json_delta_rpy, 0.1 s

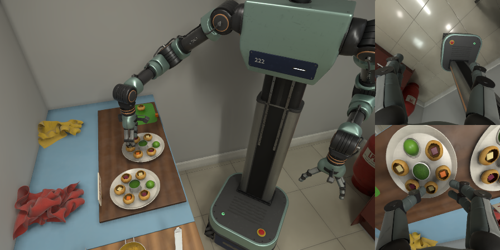R 396 -495 107, 0 0 -100, 90 44 0, 45, tips 0 -32 146, 12 31 147, -12 29 147. L 189 270 43, 0 0 -100, 0 -100 0, 126, tips 0 75 145, 12 -74 147, -12 -74 147. Base. Camera 989 134 859, -67 -40 -63, -51 86 -1

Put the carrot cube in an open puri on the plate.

{"right": {"position": {"x": -12.5, "y": -15.3, "z": 3.1}, "grip": 0.44}}
